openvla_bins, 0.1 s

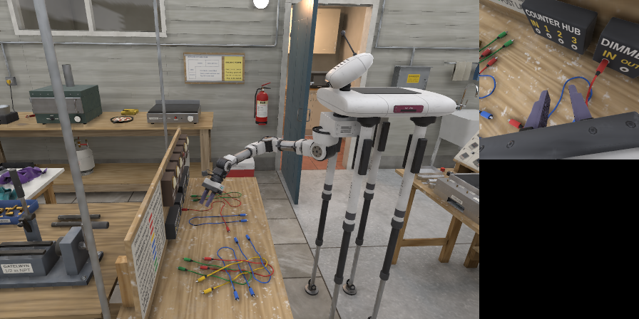R -180 223 1506, -44 88 -17, -75 -25 62, 32. Base. Camera 889, 1 -93 -37

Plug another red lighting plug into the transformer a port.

137 130 126 129 107 120 75 128 128 128
